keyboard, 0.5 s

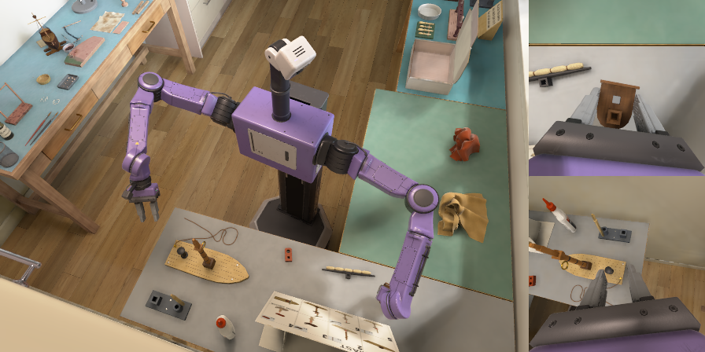R -489 1082 520, 2 82 -57, -100 0 -3, 38. L 363 1309 291, 20 91 36, 87 0 -50, 60. Base. Camera 1380, -6 85 53, 100 7 0

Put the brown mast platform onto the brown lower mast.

L> a104 r48 w17 e45 x15
